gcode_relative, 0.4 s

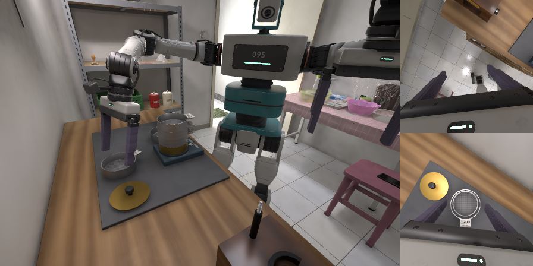R 619 -328 70, 25 -6 -97, -25 -97 0, 116. L 505 246 212, 0 0 -100, 0 -100 0, 128. Base. Camera 955 74 384, -83 -32 -46, -37 93 2

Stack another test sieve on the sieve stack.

T1 G91 G1 X-0.3 Y0.2 Z-27.9
